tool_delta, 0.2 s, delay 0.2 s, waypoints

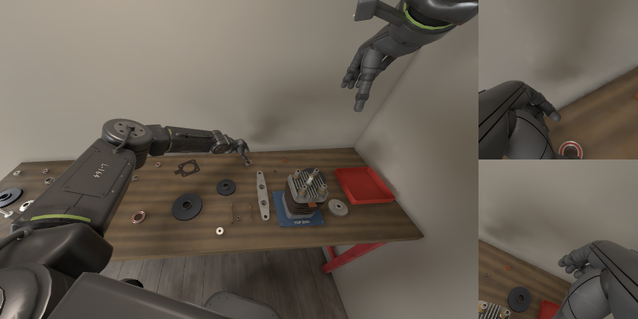R 217 143 311, 0 100 0, 23 0 97, 81, tips 13 -10 103, 18 89 104, 3 90 105, -11 90 102, -24 88 86. L 36 541 549, 54 84 -9, -15 -1 -99, 29, tips 12 -10 104, 12 -68 105, 5 -37 62, -8 -34 56, -18 -33 50. Base. Camera 1431, 0 72 69, 100 0 0

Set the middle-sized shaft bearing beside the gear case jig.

R501499500 L484491531501502499499i500500500m500500500r500500499l500500499 B500500500
